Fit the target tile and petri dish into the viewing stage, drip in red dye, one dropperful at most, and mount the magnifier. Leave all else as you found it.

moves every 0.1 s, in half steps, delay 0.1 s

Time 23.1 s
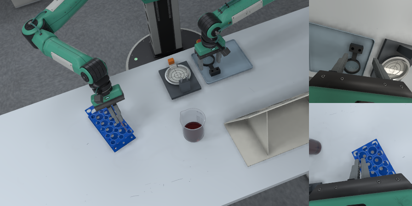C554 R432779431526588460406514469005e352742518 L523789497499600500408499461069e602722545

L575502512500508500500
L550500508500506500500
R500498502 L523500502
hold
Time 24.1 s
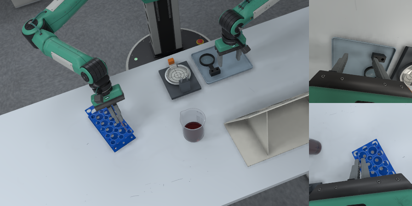C554 R432779431526588460406514469005e352742518 L540790500500600500406500467069e613723555

R500438502
R502414501
R506398500
R513396501
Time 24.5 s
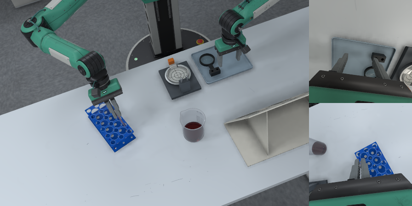C554 R432768431526588460406514469005e352738517 L540790499500600500406500467069e613723555

R539410498500498502500
R567430495499496504500
R593460491497494505500
R605484490498494507500
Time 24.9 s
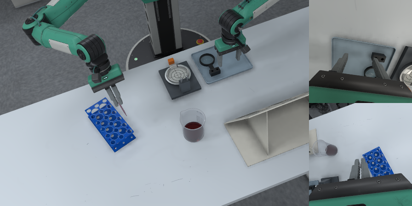C554 R439750430526588460406513467005e359731511 L540790500500600500406500467069e613723555

R609498491498494507500e582486450
R611498490495494505500e588486455
R611498490495494505500e589488461
R611498490497494505500
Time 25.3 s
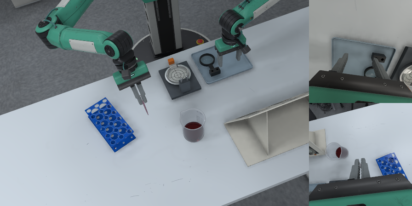C554 R461748428523589460407508463005e376728502 L540790499500600500406500467069e613722555

R609498491498492507500
R609498491498492507500
R603498492495494505500
R593498493495496505500
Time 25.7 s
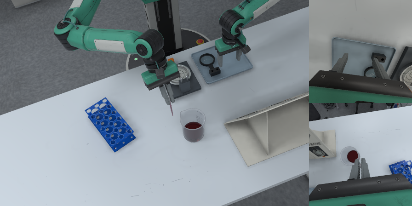C554 R484748426521589460409503458005e396725495 L540790499500600500406500467069e613723555

R569498495497496503500
R543496497
R518498499
hold
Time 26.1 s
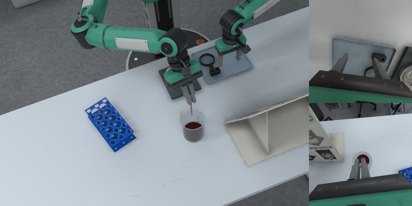C554 R499748425520589459410500456005e410723493 L540790500500600500406500467069e613723555

hold
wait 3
R497498503
hold
hold
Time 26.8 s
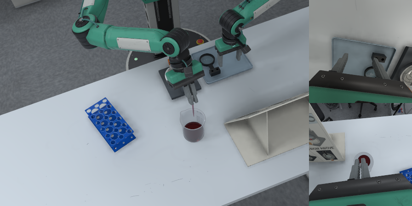C554 R500748425520589459410500456005e411723493 L540790500500600500406500467069e613723555

hold
R499508502
R498522500
R496544501500500502500
R496564501
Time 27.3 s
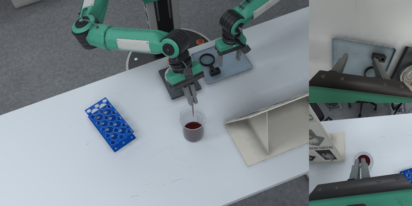C554 R500750425520589459410500456005e410724493 L540790500500600500406500467069e613723555

R498582500502500501500
R498588499
R498580500
R496564501
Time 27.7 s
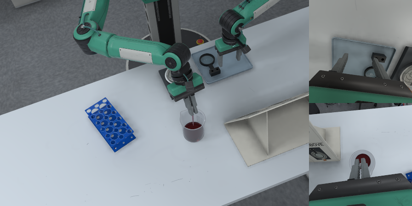C554 R500766424519590460410499456005e410731493 L540790500500600500406500467069e613723555

R496542501
R499526502
R499510502
R499502502500500500510
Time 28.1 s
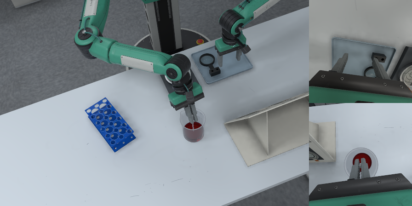C554 R499777424519590460410500456005e409737494 L540790500500600500406500467069e613723555

R499498502500500500504
hold
hold
R500498502500500500497
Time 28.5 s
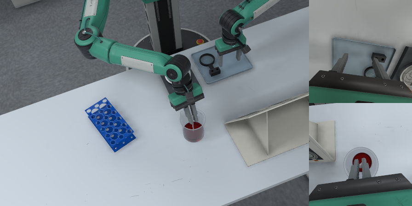C554 R499777424519590460410499456009e409737494 L540790500500600500406500467069e613723555

hold
R499498502500500500503
hold
hold
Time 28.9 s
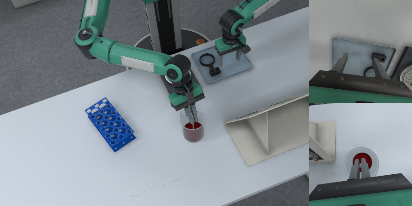C554 R499777424519590460410499456008e409737494 L540790500500600500406500467069e613723555

hold
R498486500
R498468500
R500440502
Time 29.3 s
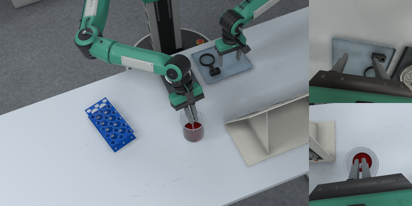C554 R499777424519590460410499456008e409736494 L540790500500600500406500467069e613723555

R500418502
R500404502
R499402504
R497412513500498500500
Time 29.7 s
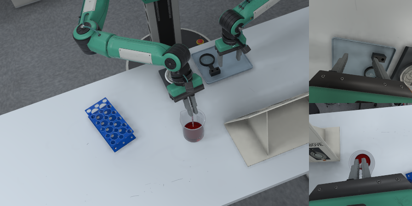C554 R499762424519590460410500456008e410729493 L540790500500600500406500467069e613723555

R495432528
R491460552500498500500e480492501
R488482573500496500500e464510503
R484498591500494500500e450514507
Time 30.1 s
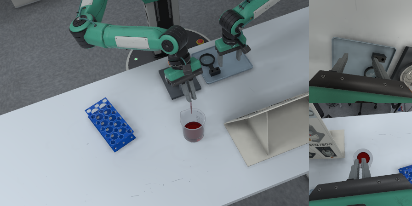C554 R498748429520590460411499455008e408722494 L540790500500600500406500467069e613723555

R483506601502492500500
R482502608502492500500
R483504610502494500500
R485504609502494500500
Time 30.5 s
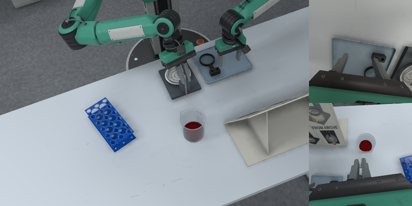C554 R495748449522590461413500451008e397724495 L540790500500600500406500467069e613723555

R485506609502492500500
R485506609500492500500
R484504607500492500500
R485504603502494500500
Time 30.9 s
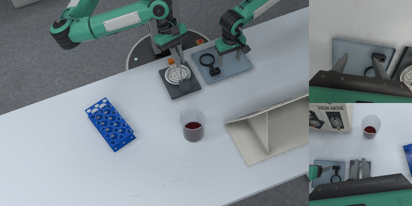C554 R491749471524589462416500446008e389725497 L540790500500600500406500467069e613723555

R485504593502494501500
R489502569
R495500545502496500500
R498500523502498500500
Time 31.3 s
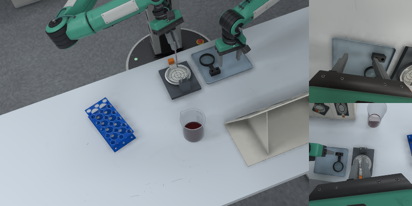C554 R488750489525589463418499443008e385725498 L540790500500600500406500467069e613723555

hold
hold
hold
hold
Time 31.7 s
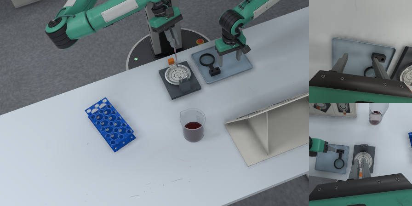C554 R487750492525590464418500442008e385725498 L540790500500600500406500467069e613723555

R500508502
R500520502
R499542502
R499558502
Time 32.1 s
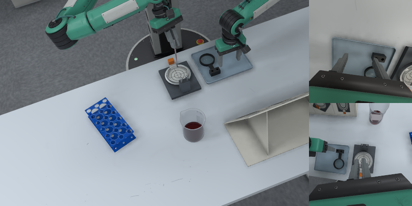C554 R488752492525590464418500442008e385726498 L540790500500600500406500467069e613723555

R499566502
R499564502
R499548502
R499532504
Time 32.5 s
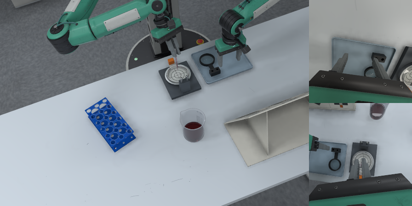C554 R487765492525590464418500442008e383733499 L540790500500600500406500467069e613723555

hold
R499504502
hold
R500498502500500500495
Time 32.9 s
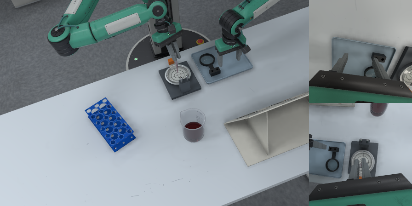C554 R487769492525590464418500442008e383736499 L540790500500600500406500467069e613723555

R500498502
hold
hold
hold
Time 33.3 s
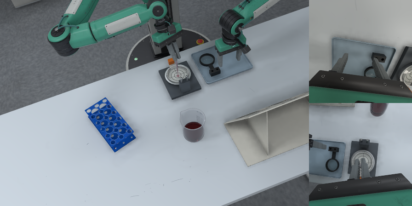C554 R487769492525590464418500442005e383736499 L540790500500600500406500467069e613723555

hold
hold
hold
hold
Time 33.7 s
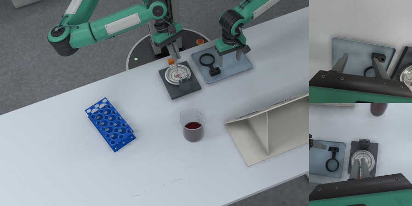C554 R487769492525590464418500442005e383736499 L540790500500600500406500467069e613723555

hold
hold
hold
hold
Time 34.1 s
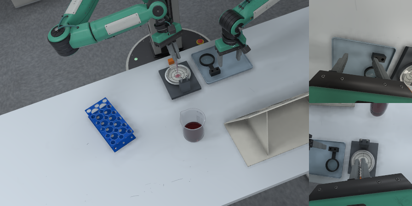C554 R487769492525590464418500442005e383736499 L540790500500600500406500467069e613723555

hold
hold
hold
hold
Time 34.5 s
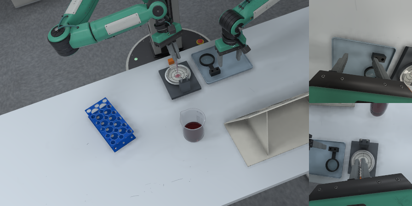C554 R487769492525590464418500442005e383736499 L540790500500600500406500467069e613723555

hold
hold
hold
hold
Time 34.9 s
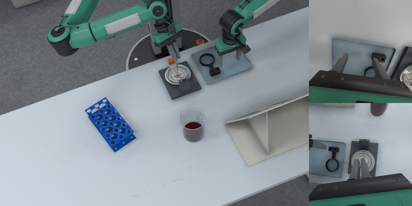C554 R487769492525590464418500442005e383736499 L540790500500600500406500467069e613723555

hold
hold
hold
R500484502
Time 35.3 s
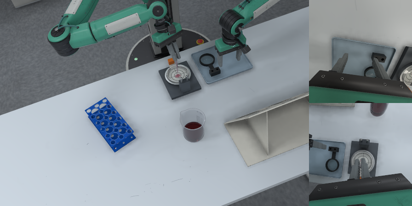C554 R487769492525590464418500442005e383736499 L540790500500600500406500467069e613723555

R498468500
R489456488500502500500
R475454475500504500500
R456468456501506498500
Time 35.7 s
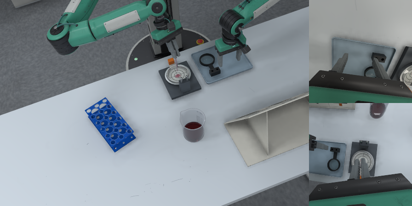C554 R487764491525590464418500443005e383733499 L540790500500600500406500467069e613723555

R441488439501508498500
R429498425501510498500
R424500420501512498500 L496498501
R421500419501512498500 L487498497
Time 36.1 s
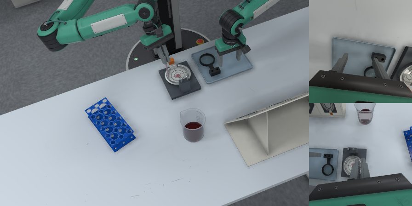C554 R476760479525590464415502447005e372732504 L540790500500600500406500467069e613723555

R421500417501512498500 L473498492
R421500417501512498500 L451498486
R421500417501512498500 L435500481e449496453
R423500419500512498500 L440500484502500500500
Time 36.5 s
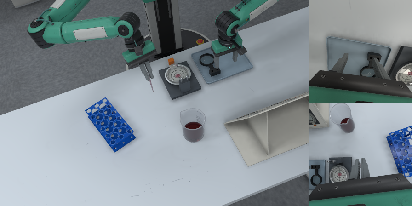C554 R460761461523590463411505455005e361733510 L535790498500600500406500467069e609723551

R423500419500512498500e479500516 L460498490
R423498419500512498500 L483496496
R426498422501512498500 L496498501498500500500
R435500432501512498500
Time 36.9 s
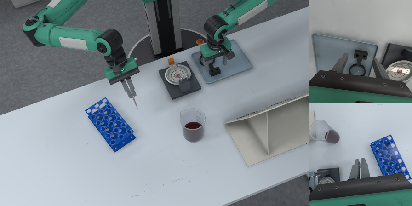C554 R444761443522590462408507462005e356734514 L526790494500600501406500467069e602721545

R449498445500510498500 L500498502
R469504467
R485510483
R497508495
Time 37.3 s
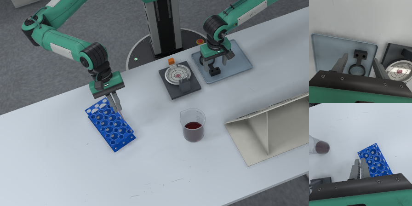C554 R433762431521590462406509468005e356734514 L526790495500600500406500467069e602722545

R500502500
R501498504
hold
hold
